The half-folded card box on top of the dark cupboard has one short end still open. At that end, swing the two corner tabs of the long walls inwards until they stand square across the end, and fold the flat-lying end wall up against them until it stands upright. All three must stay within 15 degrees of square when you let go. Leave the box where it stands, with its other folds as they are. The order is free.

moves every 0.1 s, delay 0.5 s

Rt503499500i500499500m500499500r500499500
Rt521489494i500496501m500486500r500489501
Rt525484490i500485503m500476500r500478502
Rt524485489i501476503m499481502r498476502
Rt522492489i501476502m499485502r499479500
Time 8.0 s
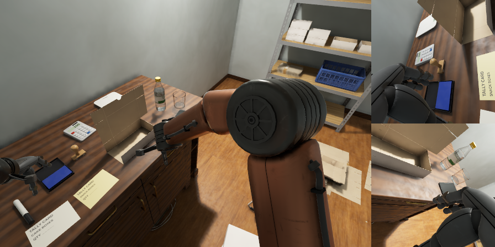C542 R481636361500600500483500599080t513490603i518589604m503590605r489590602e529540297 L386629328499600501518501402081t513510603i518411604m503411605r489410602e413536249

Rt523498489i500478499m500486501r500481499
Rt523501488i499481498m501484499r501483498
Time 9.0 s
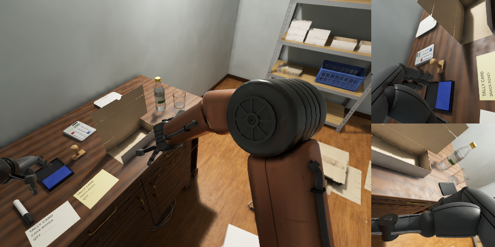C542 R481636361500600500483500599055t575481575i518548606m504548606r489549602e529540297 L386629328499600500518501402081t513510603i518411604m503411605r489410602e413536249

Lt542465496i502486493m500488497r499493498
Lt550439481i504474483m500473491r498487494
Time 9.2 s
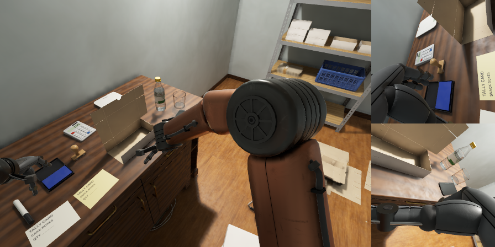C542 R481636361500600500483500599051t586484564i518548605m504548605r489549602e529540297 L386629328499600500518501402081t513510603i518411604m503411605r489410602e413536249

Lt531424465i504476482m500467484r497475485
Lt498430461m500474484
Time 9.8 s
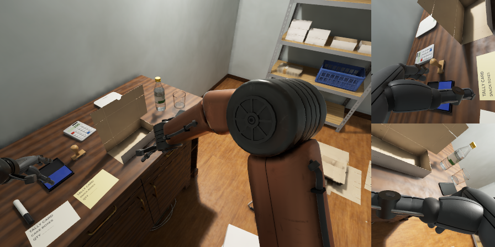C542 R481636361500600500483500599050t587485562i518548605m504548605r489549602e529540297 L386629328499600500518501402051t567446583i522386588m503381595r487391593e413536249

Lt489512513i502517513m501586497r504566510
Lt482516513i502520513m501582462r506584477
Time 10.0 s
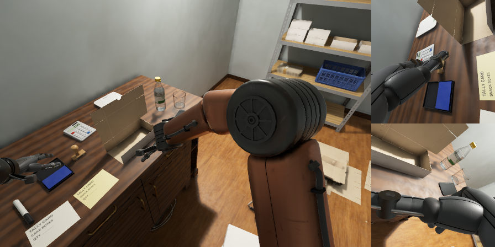C542 R481636361500600500483500599050t587485562i518548605m504548605r489549602e529540297 L386629328499600500518501402029t557420566i522383585m503374589r486384588e413536249

Lt482514508m501548448r505564451
Lt487506502i500509505
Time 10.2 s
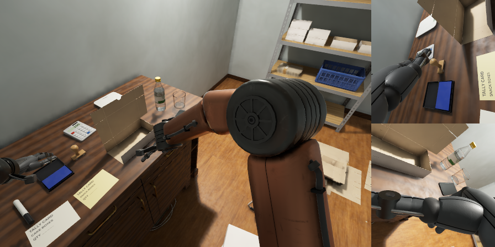C542 R481636361500600500483500599050t587485562i518548605m504548605r489549602e529540297 L386629328499600500518501402023t550416565i522384586m503378592r486383587e413536249

Lt495504501i500505502m500500487
Lt499503501m500499496r500499493
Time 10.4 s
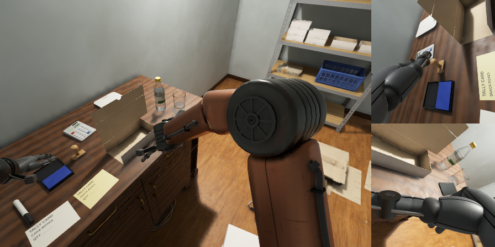C542 R481636361500600500483500599050t587485562i518548605m504548605r489549602e529540297 L386629328499600500518501402002t545420571i523392593m504419606r487405599e413536249

R500500501 L501499501500499499500
R497500505501499501500 L505499505499495495500
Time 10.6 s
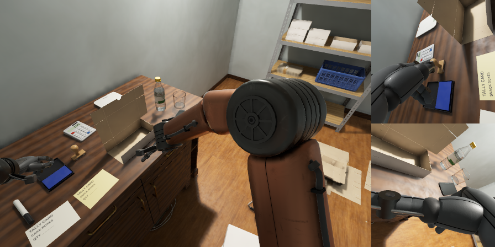C542 R481636361500600500483500599050t587485562i518548605m504548605r489549602e529540297 L386629328499600500518501402000t533430579i524403600m504466568r491467574e413536249

R494500510502497501500 L509499510497490489500t500501500
R491500516504495501500 L513498515496484483500
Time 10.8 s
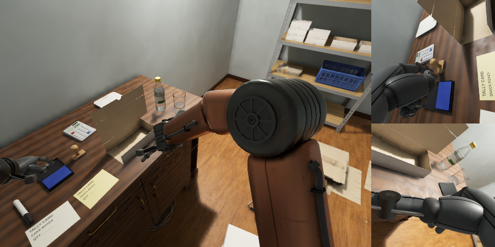C542 R481636361500600500483500599050t587485562i518548605m504548605r489549602e529540297 L386629328499600500518501402000t528432579i524406601m505467555r492469552e413536249

R489500521505494502500t500499499 L515497519495480480500
R488500522505494502500 L516498521495479478500
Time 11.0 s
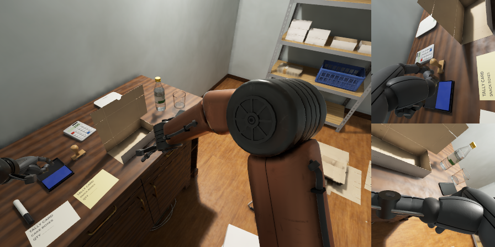C542 R481636361500600500483500599050t587485562i518548605m504548605r489549602e529540297 L386629328500600501519501402000t528434579i524408602m505466554r492469550e413536249

R489500521504495502500 L516498522495479478500
R488500521504495502500 L515498522495479478500
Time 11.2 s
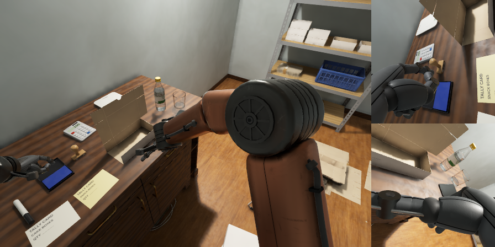C542 R479636364499600502480498598050t587485562i518548605m504548605r489549602e528541298 L389629331511599499528495404000t528435579i524408602m505466554r492469550e414536252

R487500521505494503500 L514498522495478478500
R488500521505494503500 L513498522495478478500
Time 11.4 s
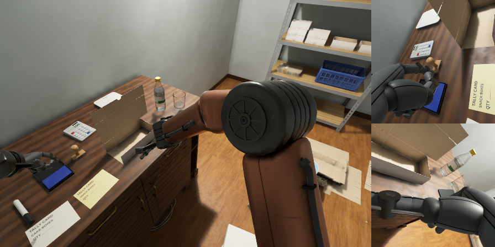C542 R477636367498600505476494597050t587485562i518548605m504548605r489549602e527542300 L392628334523597498538489408000t528435579i524408602m505466554r492469550e415537256

R488500521505494502500 L512499523495479478500
R487500521505494502500 L511500524495479477500
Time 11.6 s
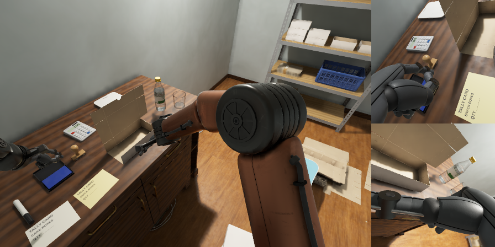C542 R474636373496600509472491596050t587485561i518548605m504548605r489549602e526545302 L397628340543590500551476418000t528435579i524408602m505466554r492468550e415539260

R487500521505494502500 L509501524495479477500
R487500521505494502500 L508502523495479478500
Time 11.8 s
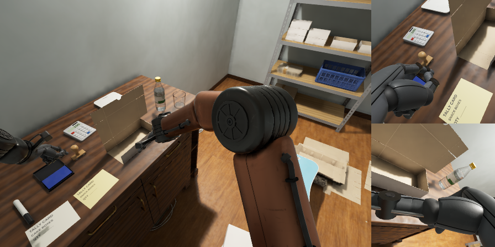C542 R471636378494599512468487594050t587485561i518548605m504548605r489549602e525547304 L400627345557582505559463428000t528435579i524408602m505466554r492468550e416540265

R486500521505494503500 L507503523495478478500
R486500521505494503500 L505505523495478478500
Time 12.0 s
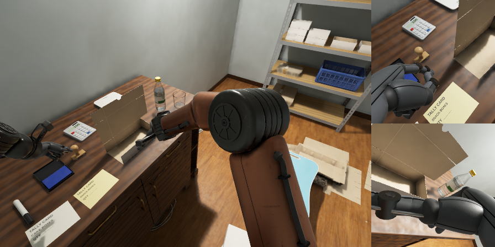C542 R469636381492599514465484592050t587485561i518548605m504548605r489549602e523550306 L402626349566574510562454436000t528435579i524408602m505466554r492468550e415543269

R487500520505494502500 L503506522495479478500
R486500520505494502500 L501508521496479478500
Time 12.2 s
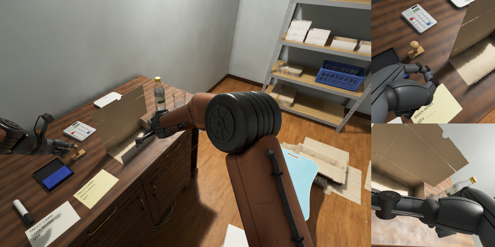C542 R466637386490598517461480590050t587485561i518548605m504548605r489549602e523553309 L404626355576563519562441448000t528435579i524408602m505466554r492468550e415546273

R485500520505494502500 L500509521496478478500
R484501519505494503500 L498510520495479478500
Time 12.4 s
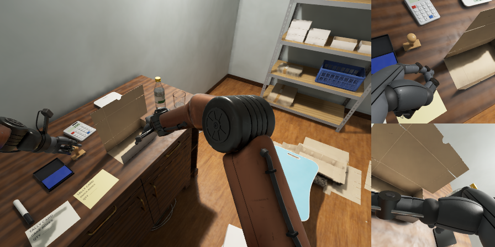C542 R463637391487597520457476587050t587485561i518548605m504548605r489549602e522556311 L406627360581550529558429460000t528435579i524408602m505466554r492468550e414549276

R484501519505494502500 L496512519495479478500
R484501519505494502500 L494514517495479477500
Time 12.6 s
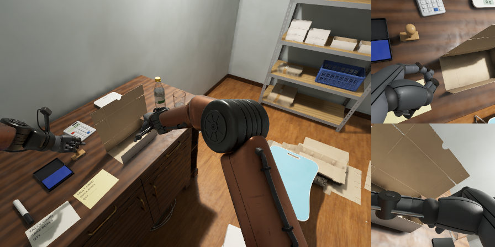C542 R459637396484596524453472584050t587485561i518548605m504548605r489549602e521560314 L407628367583535544549417474000t528435579i524408602m505466554r492468550e413553280

R482500517505494502500 L493514515495480479500
R486500514504496502500 L493512511496483483500
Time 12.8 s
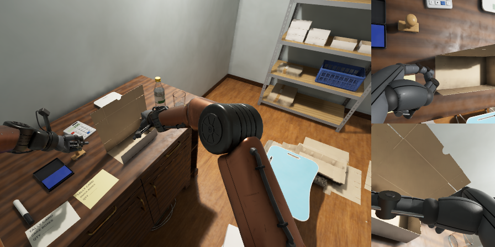C542 R456637400482595526451469581050t587485561i518548605m504548605r489549602e520564316 L406629371581526553541410482000t528435579i524408602m505466554r492468550e412557282

R489499509503497502500 L495509507498487487500
R494499504 L498505503499493493500
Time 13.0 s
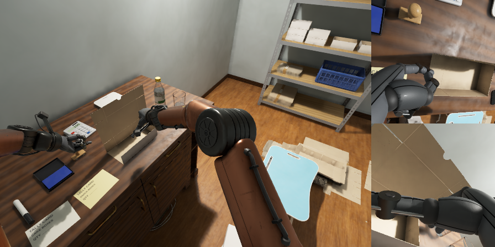C542 R452638405479594529447465577050t587485561i518548605m504548605r489549602e518569318 L405632376573512567523403492000t528435579i524408602m505466554r492468550e410561285

hold
hold
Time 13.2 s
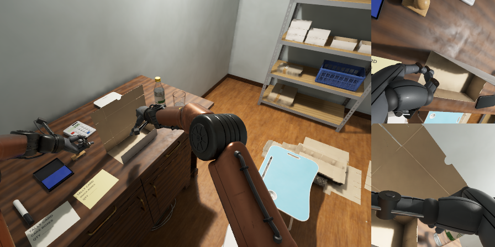C542 R449638408477593530445462574050t587485561i518548605m504548605r489549602e515574319 L403634379566506575512401497000t528435579i524408602m505466554r492468550e409565287

hold
hold
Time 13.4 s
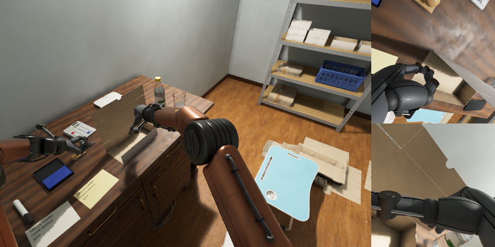C542 R446638410475591532443460572050t587485561i518548605m504548605r489549602e512577319 L402636381557500582500400500000t528435579i524408602m505466554r492468550e408568287

R500501500 L500500500
R500505500e500506500 L500504500e500505500
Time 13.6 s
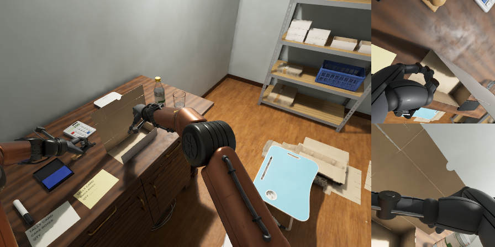C542 R446638410475591532443459572050t587485561i518548605m504548605r489549602e512578319 L402636381557500582500400500000t528435579i524408602m505466554r492468550e407568287

R500512500e500513500 L500513499e500513500
R501521500e501520501 L500521499e500520500
R500525500e503524502 L500525500e499524501
R500524499e503523502 L500523500e499523501
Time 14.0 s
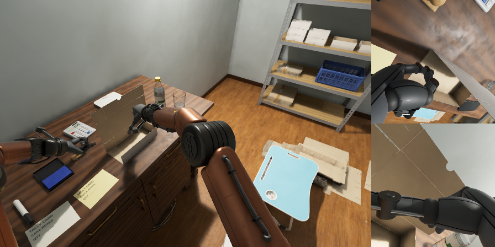C542 R446638410475591532444459572050t587485561i518548605m504548605r489549602e512578319 L402637381557500582500400500000t528435579i524408602m505466554r492468550e407568287

R500520499e501521501 L500521500e500521500
R501518499e500520500 L500519500e500520500
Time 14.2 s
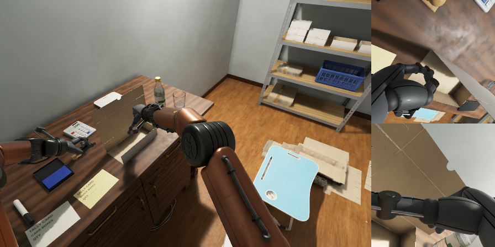C542 R446638410475591532444459572050t587485561i518548605m504548605r489549602e512579319 L402637381557500582500400500000t528435579i524408602m505466554r492469550e407570288

R500520500e499521499 L500519499e500521500
R500517500e498519498 L500516500e501518499
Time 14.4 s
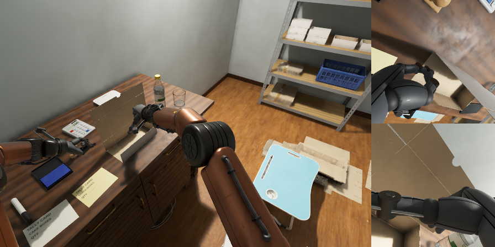C542 R446639410475591532444459572050t587485561i518548605m504548605r489549602e512580320 L402638381557500582500400500000t528435579i524408602m505466554r492468550e407570288

R500510499e497512497 L500509500e501512499
Re498503498
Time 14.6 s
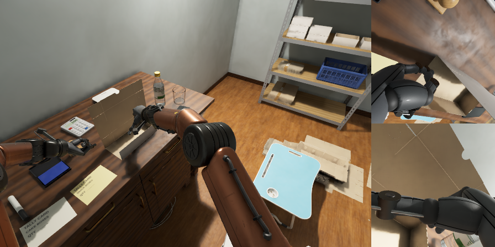C542 R446640410475591532444459572050t587485561i518548605m504548605r489549602e513580320 L402638381557500582500400500000t528435579i524408602m505466554r492468550e407571288

hold
R500499500
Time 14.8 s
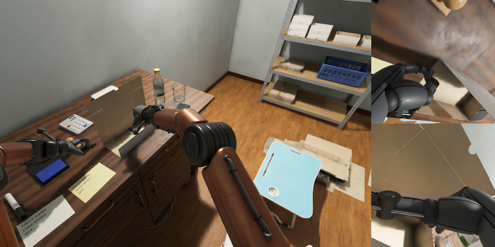C542 R446639410475591532444459572050t587485561i518548605m504548605r489549602e513579320 L401638381557500582500400500000t528435579i524408602m505466554r492468550e407569288

hold
hold
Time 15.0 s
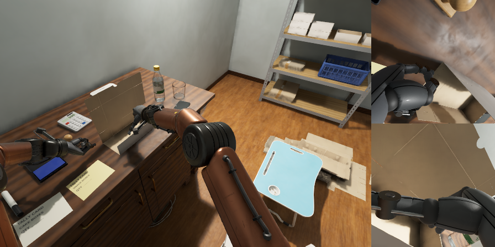C542 R446638410475591532444459572050t587485561i518548605m504548605r489549602e512578319 L402636381557500582500400500000t528435579i524408602m505466554r492469550e407568287

R498504500 L498501504
R494512501 L495503511
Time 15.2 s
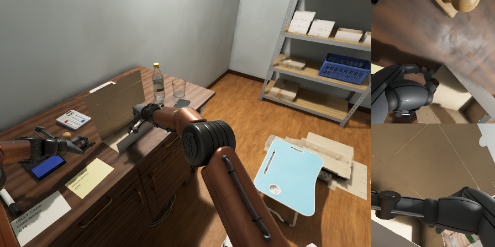C542 R446637410475591532444459572050t587485561i518548605m504548605r489549602e512578319 L401636381557500582500400500000t528435579i524408602m505466554r492468550e407568287

R493522501 L493506519
R496529500 L494508524
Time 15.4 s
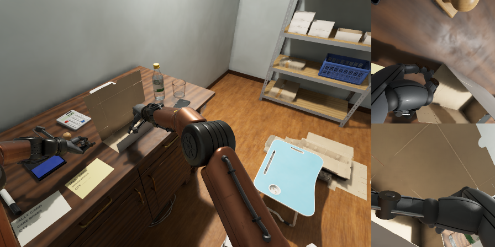C542 R446638410475591532444459572050t587485561i518548605m504548605r489549602e512578319 L401636381557500582500400500000t528435579i524408602m505466554r492468550e407568287

R500530501 L499507524
R501527501 L504505521
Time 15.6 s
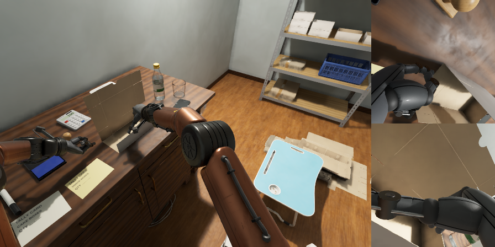C542 R446638410475591532444459572050t587485561i518548605m504548605r489549602e511578319 L401636382557500582500400500000t528435579i524408602m505466554r492468550e407569288

R500520499 L507502516
R501513499 L508500511
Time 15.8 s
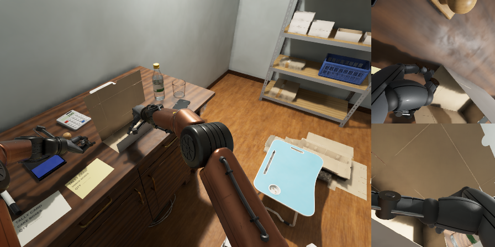C542 R444643410475591532443459572050t587485561i518548605m504548605r489549602e511582320 L399638386557500582500400500000t528435579i524408602m505466554r492468550e408573291

R501508500 L506499506
R500507500
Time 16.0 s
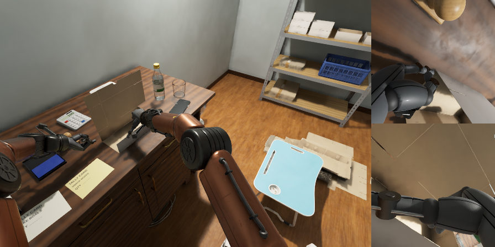C542 R444649410475591532444459572050t587485561i518548605m504548605r489549602e513588322 L399639391557500582500400500000t528435579i524408602m505466554r492468550e409579294

R499506500
R500505499
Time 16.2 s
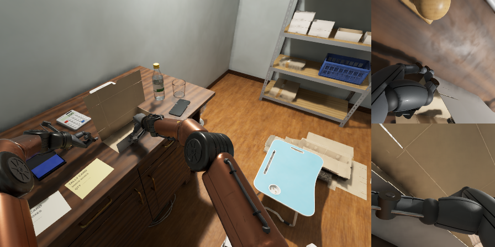C542 R444653410475591532443459572050t587485561i518548605m504548605r489549602e515593324 L399640394557500582500400500000t528435579i524408602m505466554r492469550e410583296

R500503499
hold
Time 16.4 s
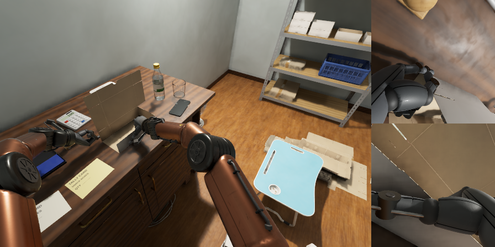C542 R444656410475591532443459572050t587485561i518548605m504548605r489549602e516595324 L401640396557500582500400500000t528435579i524408602m505466554r492468550e411583297

R500503500
Rm499499499
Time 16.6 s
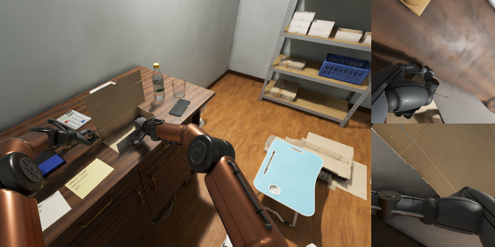C542 R444657411475591532443459572050t587485561i518548605m504548605r489549602e516596325 L401640396557500582500400500000t528435579i524408602m505466554r492468550e411583297

Rm499498499
R501504499m499498500 L505500498
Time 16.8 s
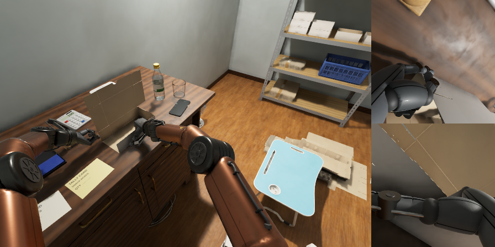C542 R444658411475591532444459572051t587485561i518548605m504548605r489549602e516597325 L401640396557500582500400500000t528435579i524408602m505466554r492468550e411583297

R501505499 L511500494
R501506499m501498501 L518499492
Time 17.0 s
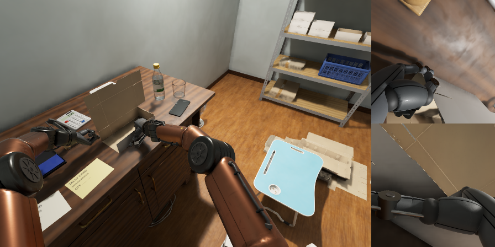C542 R444658411475591532444459572051t587485561i518548605m503548605r489549602e516597325 L401640396557500582500400500000t528435579i524408602m505466554r492469550e411583297

Rm502498501 L521500491
Rm503498501 L524500494
Rm502498501 L525500499
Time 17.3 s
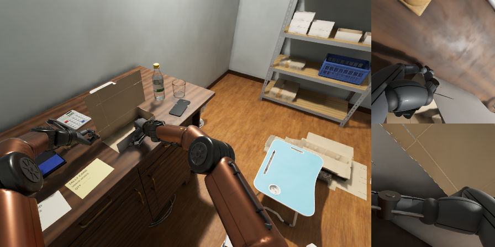C542 R444658411475591532443459571050t587485561i518548605m503548605r489549602e516597325 L402640396557500582500400500000t528435579i524408602m505466554r492468550e411582297

Rm501499501 L525500505
Rm499499501 L523500511
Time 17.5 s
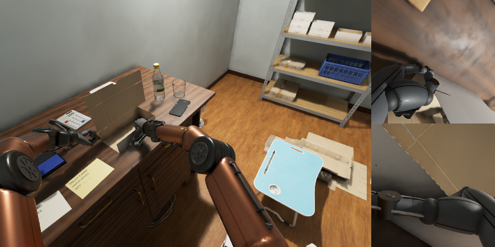C542 R443658411474591533444458571050t587485561i518548605m502548605r489549602e517598325 L404640395557500582500400500000t528435579i524408602m505466554r492469550e411579296

R500507498m498499500 L519501514
Rm496500500 L514500515
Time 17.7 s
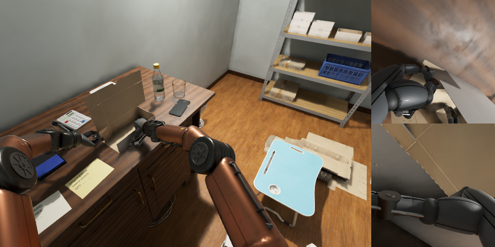C542 R444658411474591533444458571050t587485561i518548605m504548605r489549602e517598325 L409640393557500582500400500000t528435579i525408602m505466554r492468550e412575295

R500507499m496500499 L506501505
Rm497500499 L497500489
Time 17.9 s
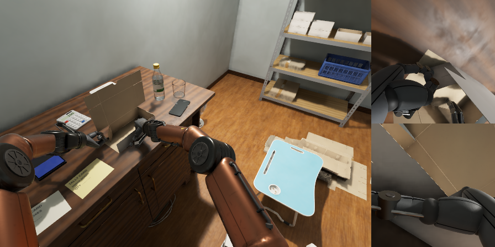C542 R444658411475591533444458571050t587485561i518548605m505547606r489549602e517598325 L416640394557500582500400500000t528435579i525408602m505466554r492468550e414573295

Rm499501500 L491500471
Rm502501501 L491499459
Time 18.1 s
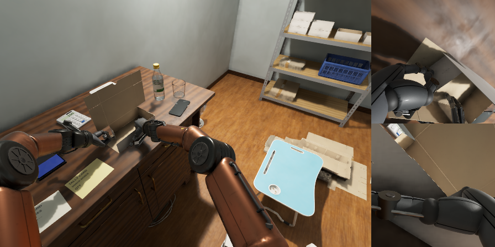C542 R444658411475591533444458571050t587485561i518548605m504547606r489549602e517598325 L420640396557500582500400500000t528435579i524408602m505466554r492468550e416574297

Rm504501502 L497500454
Rm504500502 L506500454
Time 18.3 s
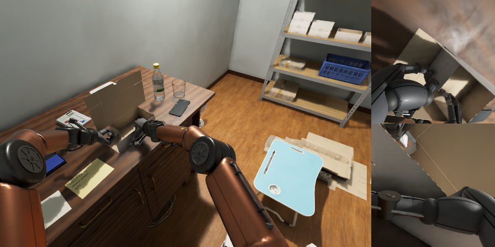C542 R443658411474591533444458571050t587485561i518548605m502548605r489549602e516598325 L422640398557500582500400500000t528435579i524408602m505466554r492468550e417575298

Rm504498503 L516500461
Rm503497502 L524500473
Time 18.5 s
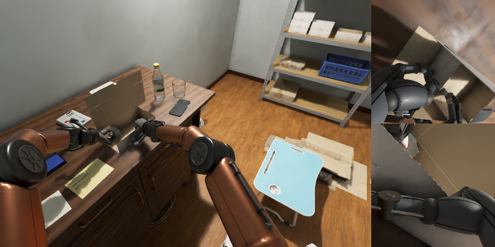C542 R443658411474591533444458571051t587485561i518548605m501548604r489549602e516598325 L421640393557500582500400500000t528435579i524408602m505466554r492468550e415571295

Rm501497502 L526501491
Rm499497500 L522501509
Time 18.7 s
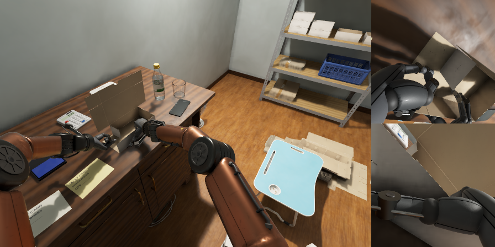C542 R444658411474591533444458571051t587485561i518548605m502549604r489548602e517598325 L420640385557500582500400500000t528435579i524408602m505466554r492468550e410565288

Rm496496498 L511500518
Rm497497496 L496500518
